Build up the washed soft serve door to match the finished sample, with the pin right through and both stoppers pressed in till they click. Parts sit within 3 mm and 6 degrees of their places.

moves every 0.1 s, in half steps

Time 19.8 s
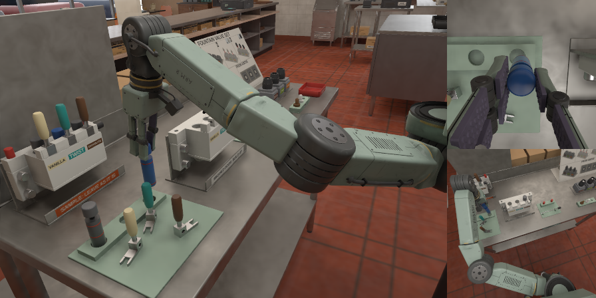C528 R456578410482598511550500586026e533558355

R534424526500508500500
R537416531500508500500
R542414538500508500500
R544418546500508500500
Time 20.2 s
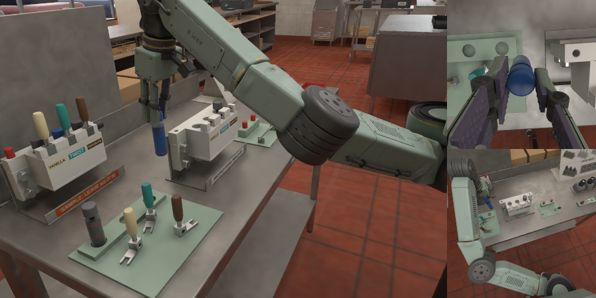C528 R465561417482598512555500583026e535549360

R545430558500510500500
R546444569499510498500
R547464582499508498500
R547482591500508500500
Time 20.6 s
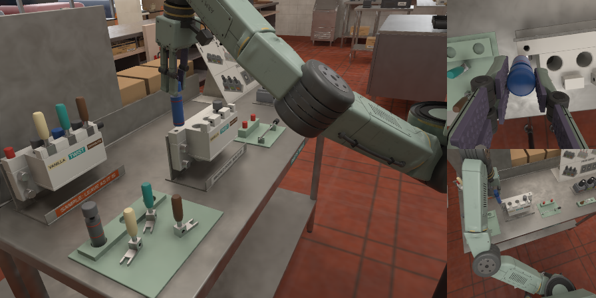C528 R474550432484598512560500580026e535542369

R550500587500510500500
R555508585502512499500
R554514572502512499500
R550518560502512499500
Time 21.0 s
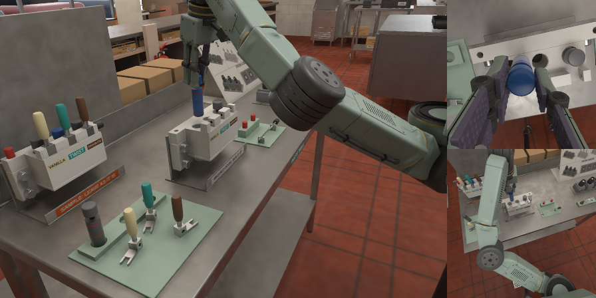C528 R486552449484598514567500574026e534541375

R537516540500510500500
R523512525
R510506513
R504502503
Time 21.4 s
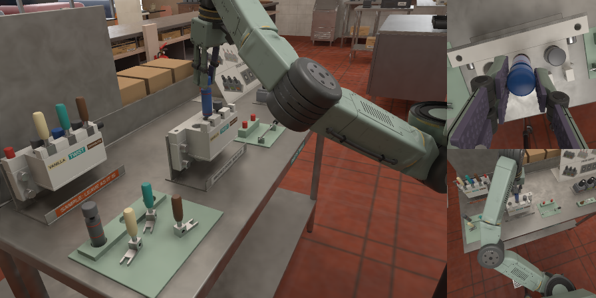C528 R490555454485598514569500572026e533542376

hold
hold
R500508500502502499500
R500518500
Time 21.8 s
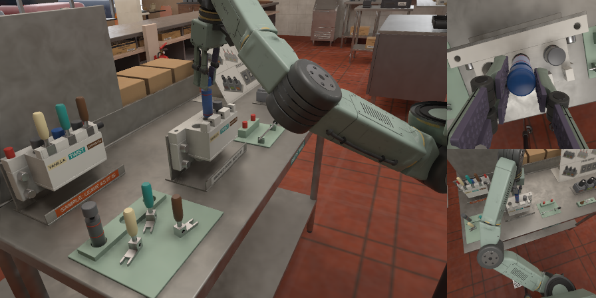C528 R490556454485598515570500572026e533543376

R499528498
R499536498
R500550500
R500560500
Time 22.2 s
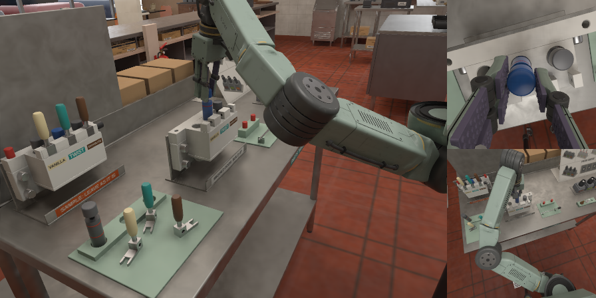C528 R490565454485598515570500572026e532547372

R500562500
R500552500
R500540500
R500524500
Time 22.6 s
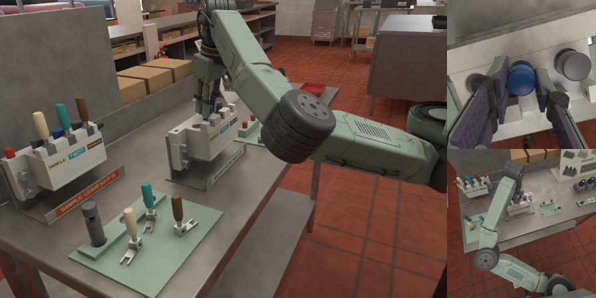C528 R490575454485598515570499572026e530553369

R500510500
hold
hold
R500502500500500500517
hold
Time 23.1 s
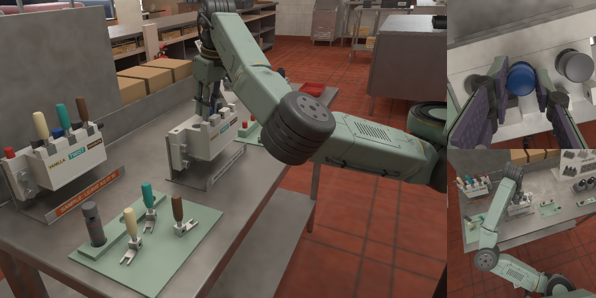C528 R490576454485598515570499572027e530554368

hold
hold
hold
hold
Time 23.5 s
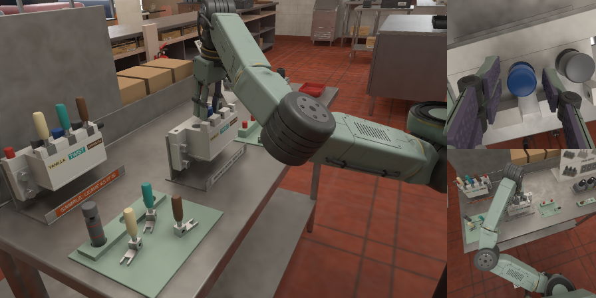C528 R490576454485598515570499572044e530554368

R502492499
R503480496
R502464490500496500507
R500450482500492500500
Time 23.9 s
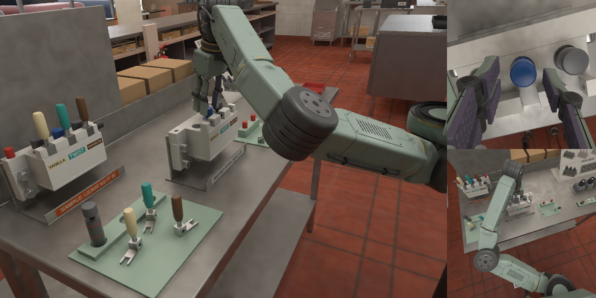C528 R490571452485598515568499573047e531552368

R489452463500486500500
R471466438500474500500
R451486419500468500500
R442502410500468500500
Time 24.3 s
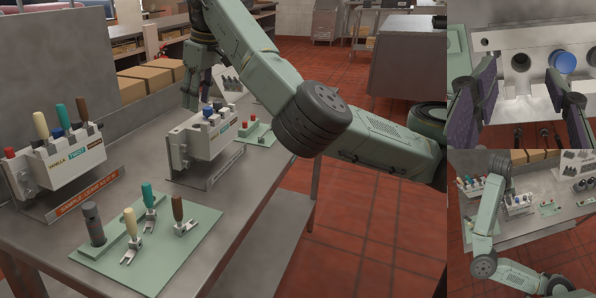C528 R483565439483598512554499584050e534548364

R440514409498472501500
R437518408498476501500
R436522411500478500500
R434526407500478500500
